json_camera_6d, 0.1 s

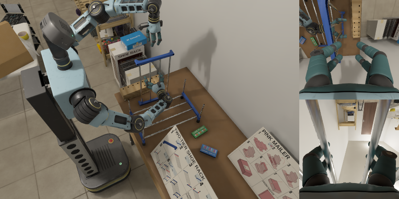R 21 -150 1425, -37 -74 56, -93 30 -22, 89, tips 18 -53 131, 19 52 131, -19 53 131, -19 -53 131. L 23 -342 1219, 0 59 81, -37 -75 55, 34, tips 19 25 131, 19 -25 131, -19 -25 131, -19 24 131. Base. Camera 1273, -1 -59 -81
{"right": {"position": [0.021, -0.150, 1.425], "rotation": [0.008, 0.596, 0.803, -0.928, 0.303, -0.216], "gripper": 0.089, "thumb": [0.018, -0.053, 0.131], "index": [0.019, 0.052, 0.131], "middle": [-0.019, 0.053, 0.131], "ring": [-0.019, -0.053, 0.131]}, "left": {"position": [0.023, -0.342, 1.219], "rotation": [-0.931, 0.295, -0.216, -0.366, -0.749, 0.552], "gripper": 0.034, "thumb": [0.019, 0.025, 0.131], "index": [0.019, -0.025, 0.131], "middle": [-0.019, -0.025, 0.131], "ring": [-0.019, 0.024, 0.131]}, "base": [0.000, 0.000, 0.000]}

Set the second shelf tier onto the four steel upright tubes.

{"right": {"position": [0.021, -0.150, 1.425], "rotation": [0.008, 0.596, 0.803, -0.928, 0.304, -0.216], "gripper": 0.079, "thumb": [0.018, -0.048, 0.131], "index": [0.019, 0.047, 0.131], "middle": [-0.019, 0.048, 0.131], "ring": [-0.019, -0.048, 0.131]}, "left": {"position": [0.023, -0.342, 1.219], "rotation": [-0.931, 0.296, -0.215, -0.366, -0.749, 0.552], "gripper": 0.034, "thumb": [0.019, 0.025, 0.131], "index": [0.019, -0.026, 0.131], "middle": [-0.019, -0.025, 0.131], "ring": [-0.019, 0.025, 0.131]}, "base": [0.000, 0.000, 0.000]}
